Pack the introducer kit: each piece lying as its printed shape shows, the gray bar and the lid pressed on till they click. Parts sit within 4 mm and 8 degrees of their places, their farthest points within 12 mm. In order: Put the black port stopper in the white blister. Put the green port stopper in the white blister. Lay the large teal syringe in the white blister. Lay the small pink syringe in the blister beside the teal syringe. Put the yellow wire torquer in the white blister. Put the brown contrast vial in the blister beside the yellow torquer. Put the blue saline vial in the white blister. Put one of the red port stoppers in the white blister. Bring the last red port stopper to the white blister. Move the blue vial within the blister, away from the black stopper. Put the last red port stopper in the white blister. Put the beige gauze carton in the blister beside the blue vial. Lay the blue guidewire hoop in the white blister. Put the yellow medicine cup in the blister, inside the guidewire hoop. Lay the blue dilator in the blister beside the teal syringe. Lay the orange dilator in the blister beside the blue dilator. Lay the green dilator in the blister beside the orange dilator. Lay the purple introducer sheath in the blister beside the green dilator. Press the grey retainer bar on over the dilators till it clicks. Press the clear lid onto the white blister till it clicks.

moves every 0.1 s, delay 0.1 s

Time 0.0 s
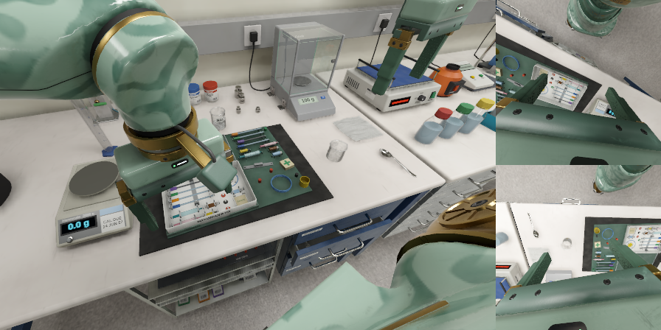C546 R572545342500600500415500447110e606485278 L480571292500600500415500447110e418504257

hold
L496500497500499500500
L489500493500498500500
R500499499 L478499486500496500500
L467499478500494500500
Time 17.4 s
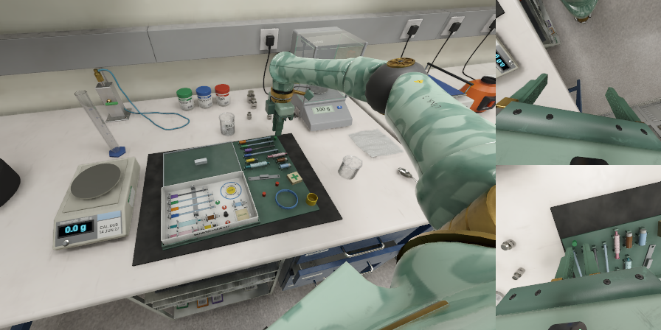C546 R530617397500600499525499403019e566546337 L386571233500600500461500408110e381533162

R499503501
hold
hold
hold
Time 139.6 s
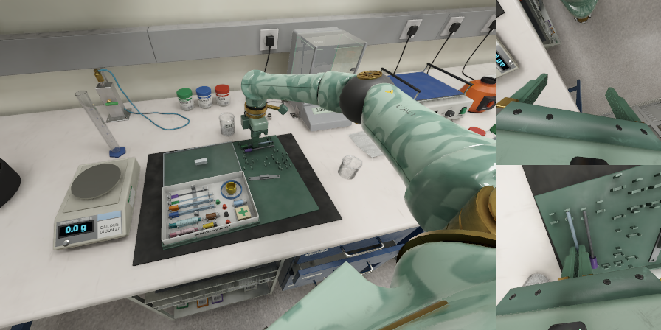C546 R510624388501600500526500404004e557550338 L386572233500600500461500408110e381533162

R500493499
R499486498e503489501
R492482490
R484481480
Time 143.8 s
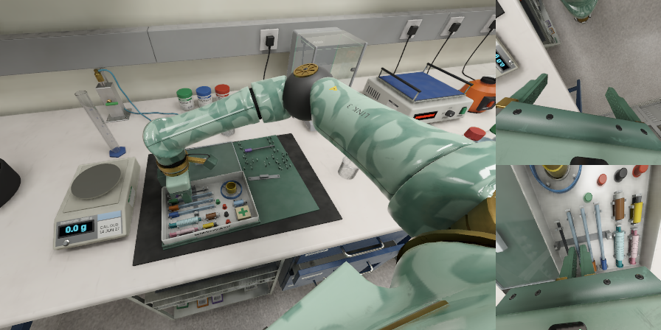C546 R461623332502600501526500404009e529545334 L386572233500600500461500408110e381533162

R506482506
R517479517
R526482527500500500505
R533488534
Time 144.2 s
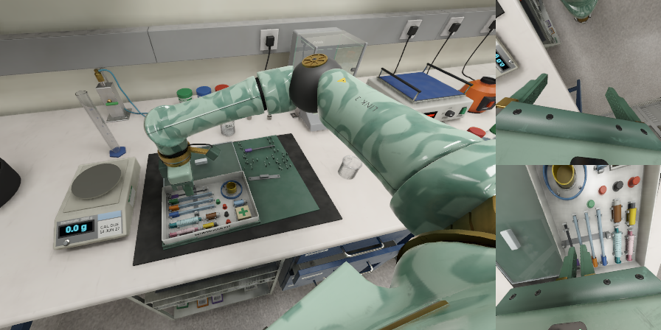C546 R465616336502600501526500404009e533541336 L386572233500600500461500408110e381533162

R537494538
R538498539e533498504
R538500539
R538500539
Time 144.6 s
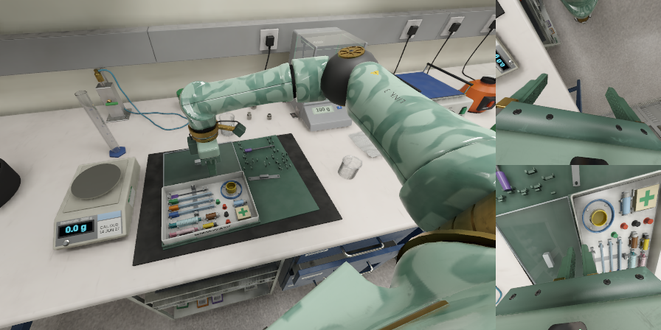C546 R482613353501600500526500404014e551540338 L386572233500600500461500408110e381533162

R538501539
R538501539
R537502538
R535503537
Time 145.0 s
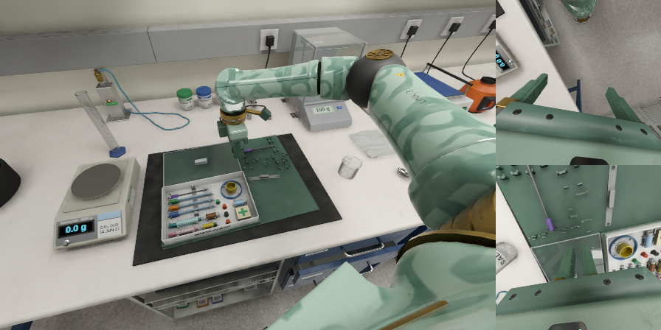C546 R498614370501600500527499404014e561542338 L386572233500600500461500408110e381533162

R529505530
R521507521
R512507512
R504505505
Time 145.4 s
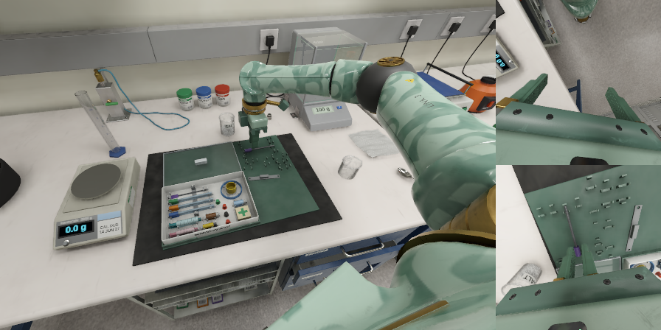C546 R510616382502600500526499404014e563545337 L386572233500600500461500408110e381533162

R500503501
hold
hold
hold
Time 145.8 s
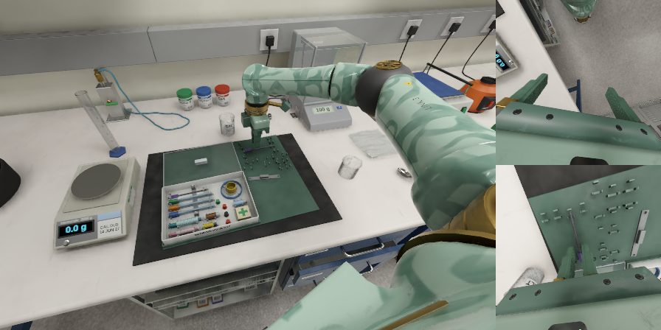C546 R510618382502600500527500404014e563546338 L386572233500600500461500408110e381533162

R500506499
R500513499
R500514500e497504500
R500509500500499501500
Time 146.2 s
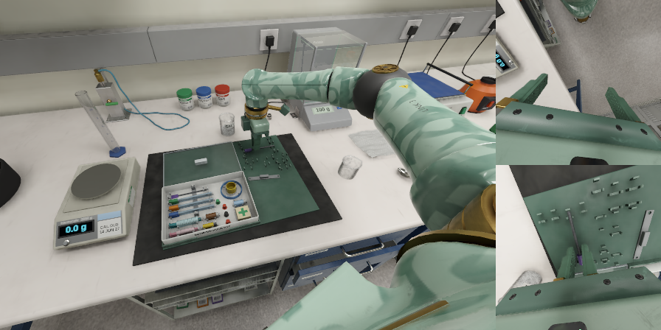C546 R510622382502600500527500404014e562547337 L386572233500600500461500408110e381533162

R500505500
R500504500
hold
hold
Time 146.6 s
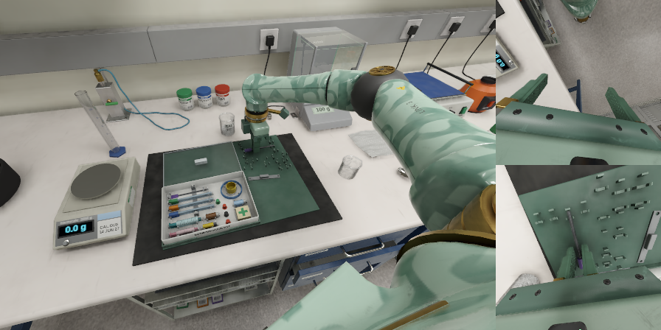C546 R510624382501600500527500404014e562548337 L386571233500600500461500408110e381533162

R501500499500500500486
hold
hold
R500499500
R500498500
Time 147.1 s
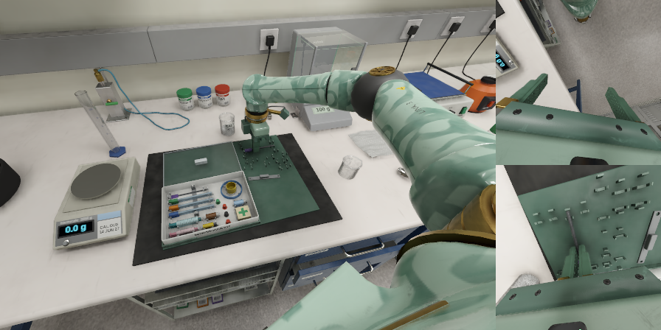C546 R510624382501600500527500404004e562548337 L386571233500600500461500408110e381533162

R500492500
R498485498
R489481489
R478481479
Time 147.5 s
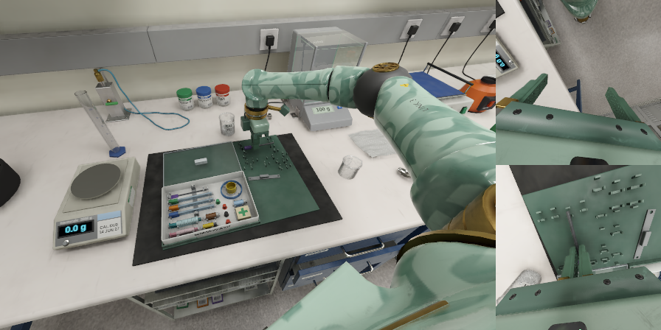C546 R508619380501600500527500404004e563545338 L386571233500600500461500408110e381533162

R468485471
R462490466500501500500
R460495464e476492502
R459497464
